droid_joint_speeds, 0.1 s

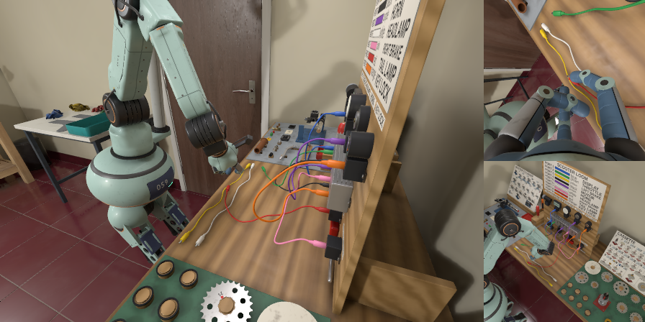R joints 19 25 119 -134 -58 -158, 367 21 928, -6 63 -78, 20 -75 -63, 28, tips 0 29 103, 17 9 146, -16 10 147. Torso joints 268. Base. Camera 658 -554 1305, -35 80 -48, 92 38 -4

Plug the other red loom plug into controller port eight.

[0.26, 0.60, -0.29, -0.12, -0.33, -0.09, 0.80, 0.000, 0.000, 0.000, 0.000, 0.000, 0.000, 0.000, 0.000, 0.000, 0.000, 0.000, 0.000, 0.00]
